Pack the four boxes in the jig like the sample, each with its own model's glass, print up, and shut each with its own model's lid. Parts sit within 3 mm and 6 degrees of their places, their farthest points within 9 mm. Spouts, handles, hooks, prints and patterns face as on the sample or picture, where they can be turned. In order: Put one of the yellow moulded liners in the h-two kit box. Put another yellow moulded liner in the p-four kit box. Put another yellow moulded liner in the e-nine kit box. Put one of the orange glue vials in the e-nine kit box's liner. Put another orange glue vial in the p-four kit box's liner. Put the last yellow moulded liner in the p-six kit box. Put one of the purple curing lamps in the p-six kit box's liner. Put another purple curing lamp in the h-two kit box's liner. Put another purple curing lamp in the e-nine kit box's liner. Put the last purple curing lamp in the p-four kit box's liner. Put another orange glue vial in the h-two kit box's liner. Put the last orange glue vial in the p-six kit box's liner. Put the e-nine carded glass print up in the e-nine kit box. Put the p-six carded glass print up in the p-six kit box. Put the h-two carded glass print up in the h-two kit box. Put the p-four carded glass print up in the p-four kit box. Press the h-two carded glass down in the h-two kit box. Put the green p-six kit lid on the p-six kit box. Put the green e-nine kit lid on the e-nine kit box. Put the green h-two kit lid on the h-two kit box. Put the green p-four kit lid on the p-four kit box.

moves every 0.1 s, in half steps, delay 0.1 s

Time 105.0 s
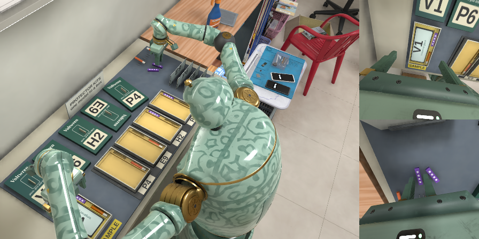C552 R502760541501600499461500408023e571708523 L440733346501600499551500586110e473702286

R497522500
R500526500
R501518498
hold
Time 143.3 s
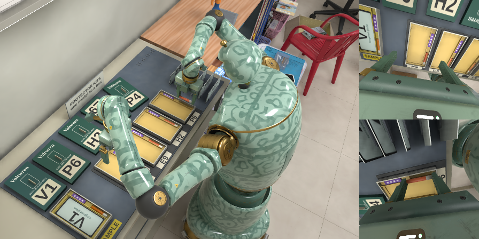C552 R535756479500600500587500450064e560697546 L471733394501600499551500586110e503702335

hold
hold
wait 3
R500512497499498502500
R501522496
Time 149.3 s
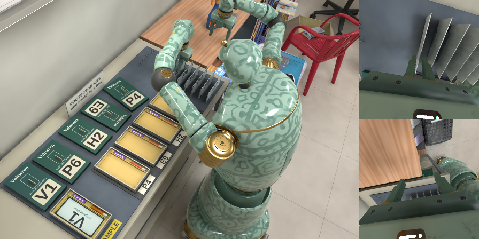C552 R574734565500600500587500451075e641706569 L524749521498600501587502450016e506701451

L498520499
L501510498
hold
hold
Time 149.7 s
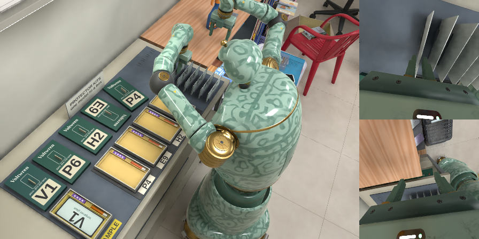C552 R574734565500600500587500451075e640706569 L524753521498600501587502451016e505704451

L501500498500500500484
hold
hold
hold
L500486500
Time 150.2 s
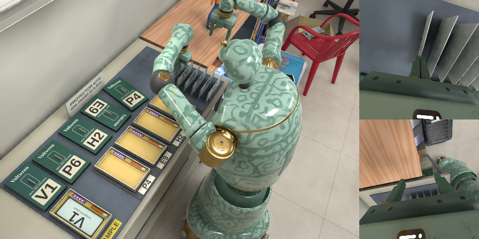C552 R574734565500600500587500451075e640706569 L524753521498600501587502451000e505704451

L500462500
L501436498
L501412498
L499406492500498500500
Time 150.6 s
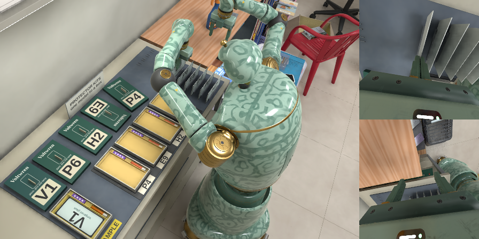C552 R574734565500600500587500451075e640706569 L524746521499600501587502451000e507700451

L497418482500494500500
L489444460500484497500
L480472436498472493500
L476492420496466492500
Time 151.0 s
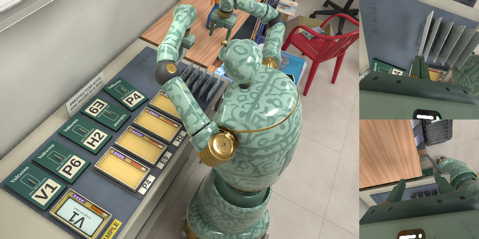C552 R574734565500600500587500451075e640706569 L523729517499600501590501456000e508689447

L477502413496468492500
L479506417498470493500
L481506426498470493500
L483508433499470492500
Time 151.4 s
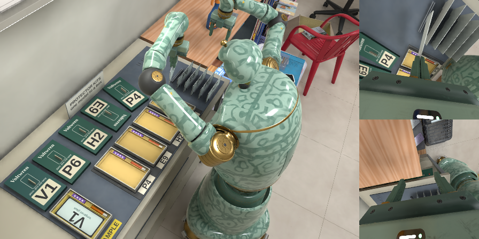C552 R574734565500600500587500451075e640707569 L518728499504600500598496478000e496685430

L481512432501468490500
L478516424502464491500
L477516418502464491500
L477516415501464490500
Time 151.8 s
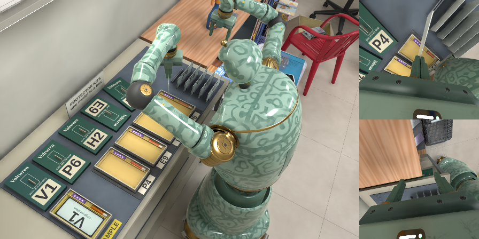C552 R574734565500600500587500451075e640707569 L513730484510599503599490503000e487684413

L476518414501464490500
L476518414502462491500
L476518414502462491500
L476516414502464491500
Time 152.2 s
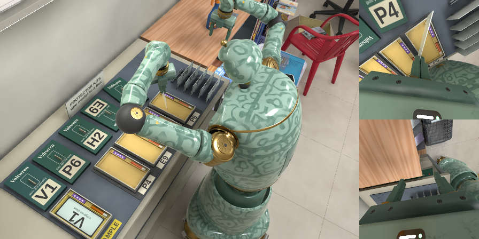C552 R574734565500600500587500451075e641707569 L508734466515598509594483530000e483687390

L476516414502464491500
L477518418501464490500
L478516424501464490500
L480514431502466491500
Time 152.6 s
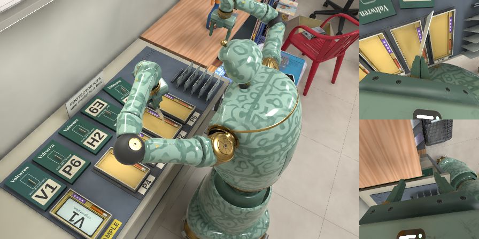C552 R574734565500600500587500451075e640707569 L502737447519597515581476554000e484693367

L482512438502470494500
L480514436502474494500
L477516425504472495500
L477516425504472495500
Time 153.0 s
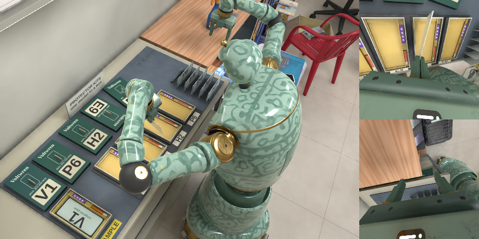C552 R574734565500600500587500451075e640707569 L497740433520595522564470570000e491701349

L480512436503476497500
L486508454503482497500
L490506471501486498500
L496504483500492500500
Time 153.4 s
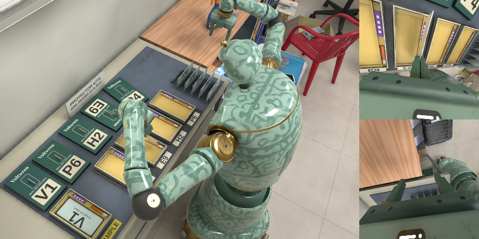C552 R574734565500600500587500451075e640707569 L493743419518594529550466580000e500710335

L498500493
hold
hold
L501500498
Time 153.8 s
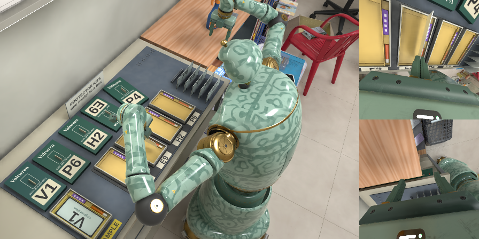C552 R574734565500600500587500451075e640706569 L492744417517594530547466582000e502711333

hold
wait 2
L507508501
L512514502
L513516503
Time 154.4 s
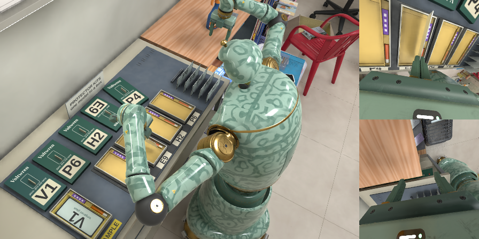C552 R574734565500600500587500451075e640706569 L493745417517594530547466582000e502711333

L512514502498500499500
L509514502
L505514504
L503512505
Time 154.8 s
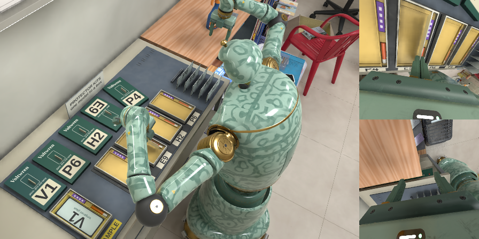C552 R574734565500600500587500451075e640706569 L495748418517594529546466582000e502712333

L502508504
L502504501
hold
hold
L503500500500500500530
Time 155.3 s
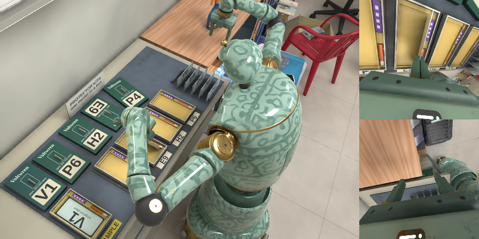C552 R574734565500600500587500451075e640706569 L495750419517594529546466582000e502712333

hold
hold
hold
L498500496508500496500
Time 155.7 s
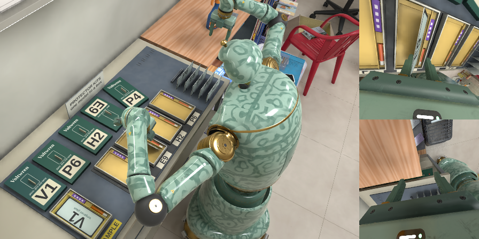C552 R574734565500600500587500451075e640706569 L495750419517594529546466582031e502712333

L493502489521498491500
L491504482527498486500
L493506481530500483500
L491512482530500483500
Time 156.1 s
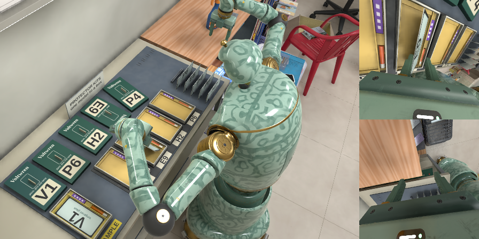C552 R574734565500600500587500451075e640707569 L494751416524587543543450576031e508717328

L488518480530500483500
L490520478522500487500
L493520481510500495500
L494516485
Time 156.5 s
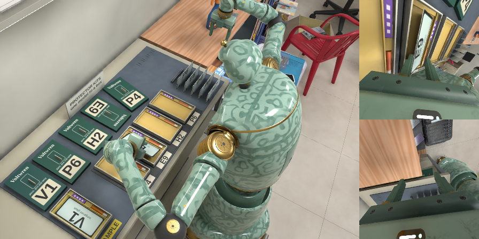C552 R574734565500600500587500451075e640707569 L492755412533574558536433565031e517722323

L493508486
L493496486492500504500
L495484488480500512500
L498474499473502516500
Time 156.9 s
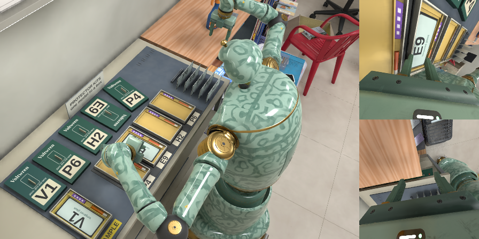C552 R574734565500600500587500451075e640706569 L490756409531577555538436567031e518722322

L502472510476506516500
L511476527483512514496
L521480546491520511500
L530482564495528509500
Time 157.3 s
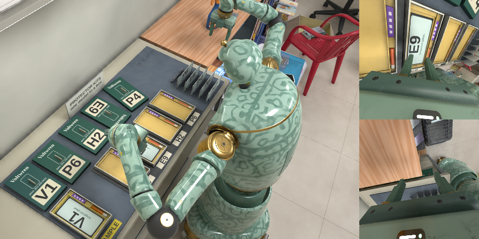C552 R574734565500600500587500451075e640706569 L492750413525588540549453573027e511718326

L535480577495532509500e432456563
Re500502500 L537478581495536512500e428446576
L538478582497536513500
L537480583495536512500
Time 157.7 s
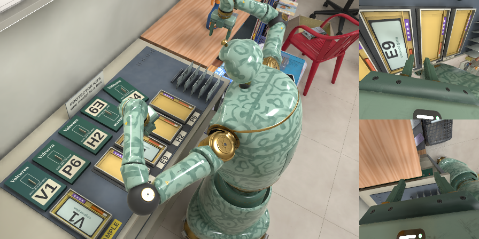C552 R574734565500600500587500451075e640706569 L499746429526592530570461560027e496709340

L537478586497536510500
L538476585497536510500
L537476583497536510500
L536478585498536512500
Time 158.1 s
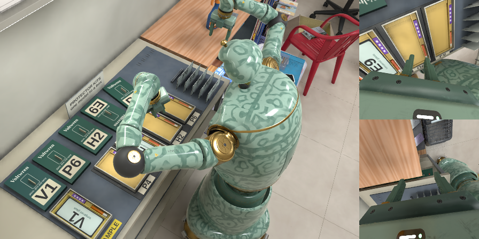C552 R574734565500600500587500451075e640707569 L507742448525595519587469539027e484698363

L536478585497536513500
L536478585495536512500
L536476585497536510500
L534478584498536512500
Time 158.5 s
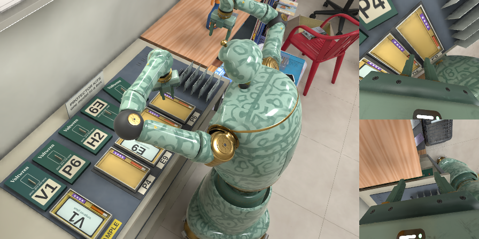C552 R574734565500600500587500451075e640707569 L515737467521597509596478515027e482690390

L534478584497534513500
L532478580495534512500
L527482570497534510500
L524486562498532512500
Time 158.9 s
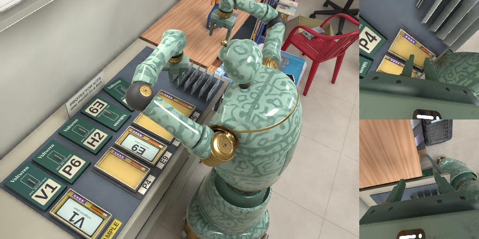C552 R574734565500600500587500451075e640707569 L523733484513599500599487489027e488684414

L519490558499528510500
L522494563501526508500
L528502576504526508500
L529506577505526510500
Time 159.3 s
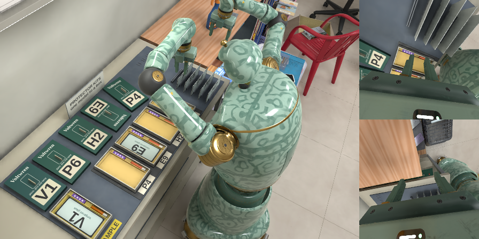C552 R574734565500600500587500451075e640707569 L528731498506600497594493468027e497683430

L526510566505524507500
L518508550503520505500
L510506532503514505500
L504502517
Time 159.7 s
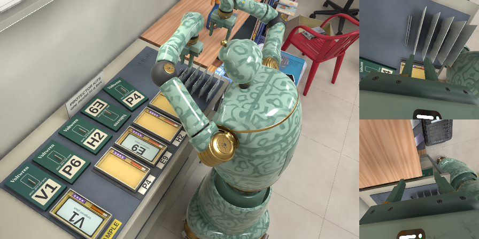C552 R574734565500600500587500451075e640707569 L533733511501600498588498452027e506687444

L500500506503502500500
hold
L500498500
hold
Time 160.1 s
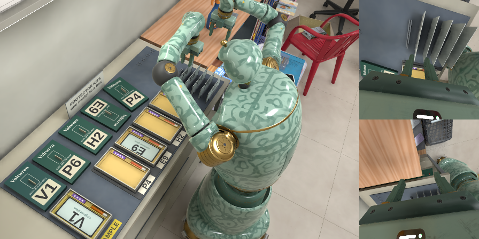C552 R574734565500600500587500451075e640707569 L533734513501600500587500451027e508688446

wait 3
L500516503500500503489
L498532506
L498546509502500501500
L497550510502500501500
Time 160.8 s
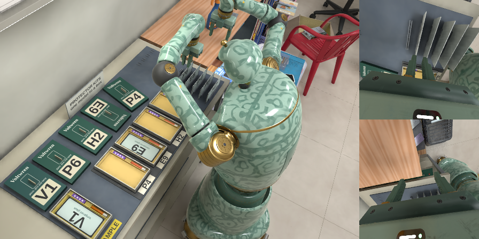C552 R574734565500600500587500451075e640707569 L533737514499600500587501451016e507690447

L496542507
L498532506502500501500
L500526503
L500526500
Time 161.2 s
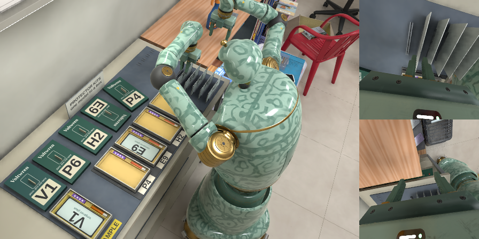C552 R574734565500600500587500451075e640707569 L532747516499600501587502451016e506696448

L501524498
L501520498
L501510498
hold
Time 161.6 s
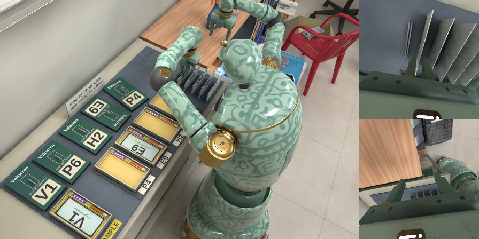C552 R574734565500600500587500451075e640707569 L533752516498600501587502451016e505699449

hold
L500498500500500500485
hold
hold
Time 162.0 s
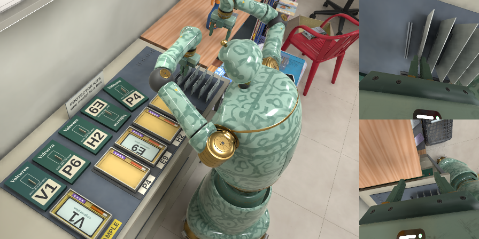C552 R574734565500600500587500451075e640707569 L532753516498600501587502451001e505699449

hold
L501496498
L501476498
L501450498
L501426498
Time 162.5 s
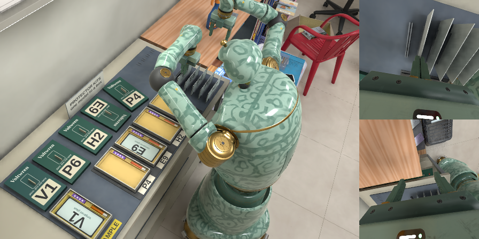C552 R574734565500600500587500451075e640707569 L532749516498600501587502451000e505698448

L501414498
L500420494
L499436489500498500500
L497458482500486497500
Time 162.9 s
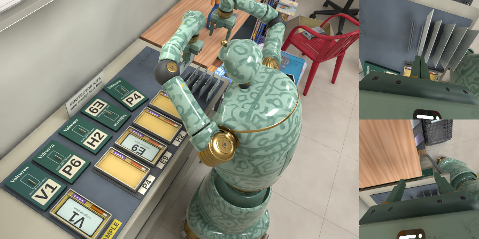C552 R574734565500600500587500451075e640707569 L532732515498600501587502451000e509688447

L497476476500472494500
L496490471498466493500
L496496465498464490500
L495498462498464490500
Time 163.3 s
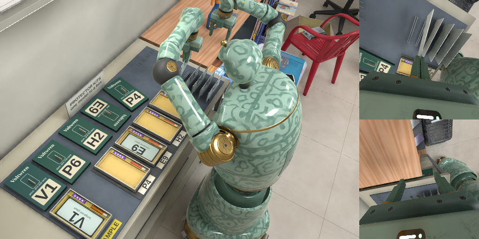C552 R574734565500600500587500451075e640707569 L532728510503600500595498470000e508682442

L494498461499464492500
L494500461499464492500
L495502462498464490500
L495506462498464490500
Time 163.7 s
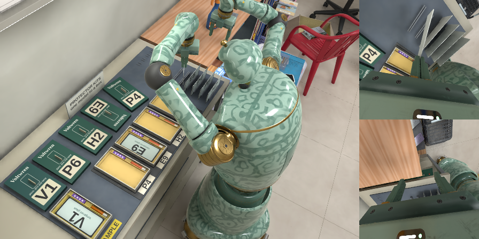C552 R574734565500600500587500451075e640707569 L530728501509600501600491498000e502679434

L494508461499466492500
L493508462502466491500
L494510464502464491500
L494514466504464493500
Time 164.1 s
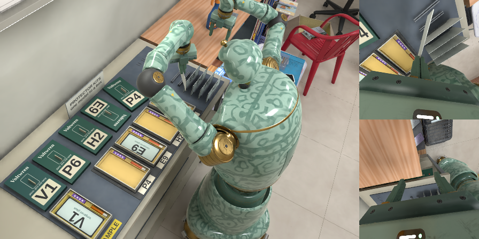C552 R574734565500600500587500451075e640707569 L528730493515599505596484524000e496678424

L494516466504466493500
L494516466505466494500
L494518466505464494500
L493520465505464491500e488496448
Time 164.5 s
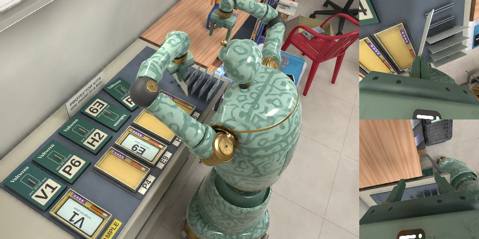C552 R574734565500600500587500451075e640707569 L527734486518598513585478548000e492677413

L493522465505464491500
L493522465506464492500
L493522465505466494500
L493522465504466493500
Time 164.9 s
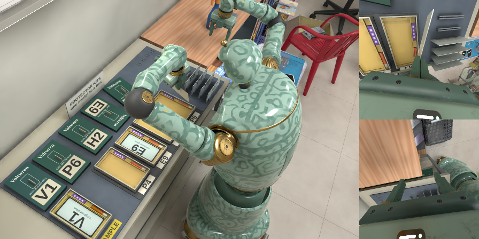C552 R574734565500600500587500451075e640707569 L525739479519596522567471569000e489677401

L493520468505468494500
L493516474504474495500
L497510482503482497500
L499504492
